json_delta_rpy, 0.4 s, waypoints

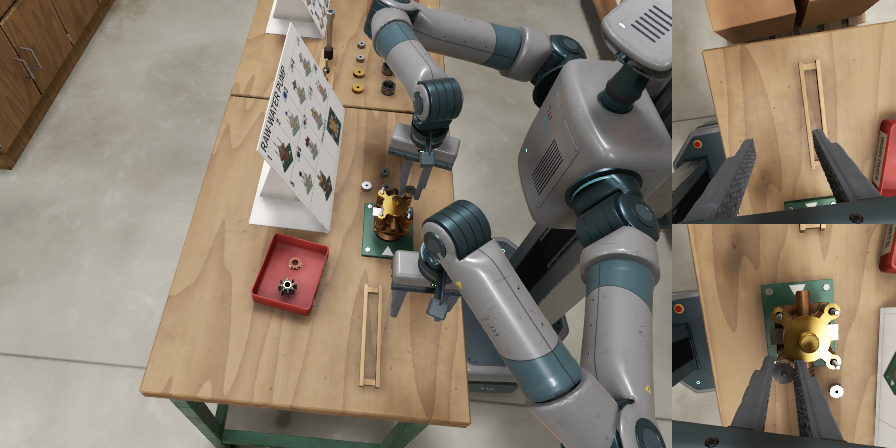R 433 94 131, 0 0 -100, 96 -29 0, 24. L 451 396 171, 0 0 -100, 100 -6 0, 67. Base. Camera 633 735 944, -4 -56 -83, -100 -2 6

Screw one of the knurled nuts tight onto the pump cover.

{"right": {"position": {"x": -1.5, "y": 0.4, "z": -3.6}, "rotation": {"roll": -0.1, "pitch": 0.1, "yaw": -31.7}, "grip": 0.30}, "left": {"position": {"x": 0.2, "y": 0.1, "z": 0.0}}, "base": {"forward": -0.1, "left": -0.1, "turn_left": 0.0}}
